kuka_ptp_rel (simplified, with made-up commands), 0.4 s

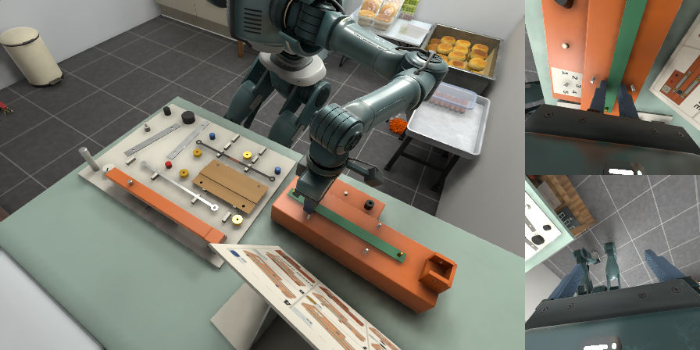R joints 147 48 -115 109 -50 98 -125, 357 -214 268, 0 0 -100, 0 -100 0, 110. L joints 107 91 -100 91 -90 97 -75, 361 559 72, 0 -1 -100, 97 26 -1, 21. Torso joints 248. Base. Camera 649 726 561, -41 -46 -79, -77 64 2

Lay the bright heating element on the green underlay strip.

L: PTP_REL {A1 0.26, A2 -0.08, A3 0.46, A4 -0.06, A5 0.02, A6 0.70, A7 0.02}
L: GRIP(36.2)
